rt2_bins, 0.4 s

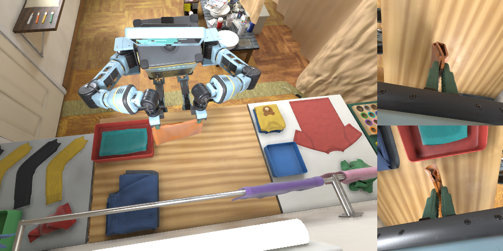R 514 -128 980, 13 0 -99, -99 0 -13, 8. L 515 95 979, 12 0 -99, 99 0 12, 7. Base. Camera 941 -54 1835, -42 9 -90, 17 98 2

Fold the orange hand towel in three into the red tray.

0 154 115 169 129 131 128 245 154 116 169 128 132 128 241 128 128 128
